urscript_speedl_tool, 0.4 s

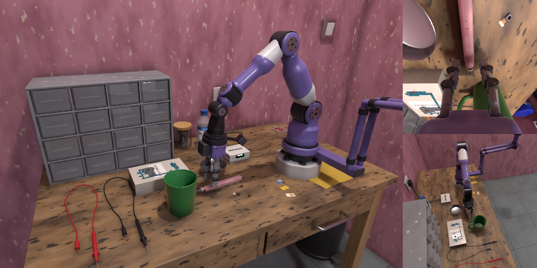R 29 406 643, -7 100 -4, 47 0 -88, 31. Camera 445, 0 38 92, 100 0 0

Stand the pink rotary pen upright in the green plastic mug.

speedl(in_tool([0.002, 0.000, 0.048, 0.00, 0.00, 0.00]), a=5)
rq_move(159)
